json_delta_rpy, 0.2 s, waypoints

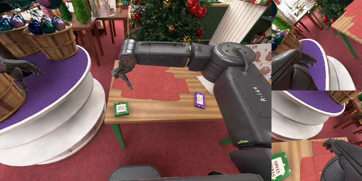R 510 41 162, -15 -17 -97, 78 59 -22, 81, tips 12 -31 89, 18 110 90, 3 111 91, -11 111 88, -26 106 69. L 439 382 265, 0 0 -100, -100 0 0, 81, tips 13 10 103, 18 -89 104, 3 -90 105, -11 -90 102, -24 -88 86. Base. Head -3 49. Camera 132 -2 541, 66 -3 -75, -5 -100 0

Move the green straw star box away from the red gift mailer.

{"right": {"position": {"x": -46.3, "y": 22.2, "z": -48.1}, "rotation": {"roll": 7.3, "pitch": -0.5, "yaw": 42.6}, "thumb": {"thumb_x": 0.0, "thumb_y": -0.1, "thumb_z": -0.1}, "index": {"index_x": 0.0, "index_y": 0.2, "index_z": 0.2}, "middle": {"middle_x": 0.0, "middle_y": -0.5, "middle_z": 0.3}, "ring": {"ring_x": 0.0, "ring_y": 0.1, "ring_z": -0.1}, "little": {"little_x": -0.1, "little_y": 0.2, "little_z": -0.3}}, "left": {"position": {"x": -0.3, "y": 0.4, "z": 0.0}, "rotation": {"roll": 0.1, "pitch": -0.1, "yaw": 0.0}}, "base": {"forward": 0.0, "left": -0.2, "turn_left": 0.0}}
